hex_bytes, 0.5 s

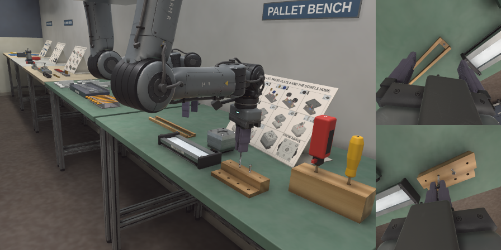R 171 306 807, 0 100 0, 37 0 -93, 8. L 21 300 1191, 0 100 0, -36 0 -93, 92. Base. Camera 408, 1 29 96, 100 -4 0

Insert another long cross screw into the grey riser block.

7FD80076E800800800FFF80080080080080080005B800800800
